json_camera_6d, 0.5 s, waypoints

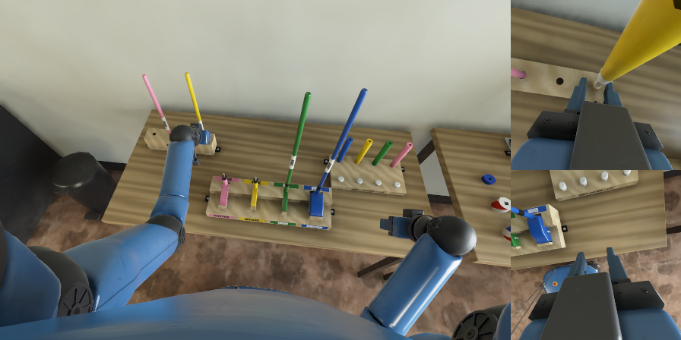R 387 155 707, 4 13 99, 99 10 -6, 41. L -206 -134 993, 7 -14 99, 99 10 -6, 35. Base. Camera 872, 0 -52 -85
{"right": {"position": [0.387, 0.155, 0.707], "rotation": [0.102, -0.987, 0.126, 0.994, 0.096, -0.056], "gripper": 0.041}, "left": {"position": [-0.206, -0.134, 0.993], "rotation": [0.086, -0.985, -0.151, 0.994, 0.096, -0.059], "gripper": 0.035}, "base": [0.000, 0.000, 0.000]}

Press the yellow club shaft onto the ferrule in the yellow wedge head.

{"right": {"position": [0.387, 0.155, 0.707], "rotation": [0.102, -0.987, 0.126, 0.994, 0.095, -0.056], "gripper": 0.041}, "left": {"position": [-0.206, -0.134, 0.992], "rotation": [0.092, -0.984, -0.152, 0.993, 0.102, -0.061], "gripper": 0.000}, "base": [0.000, 0.000, 0.000]}
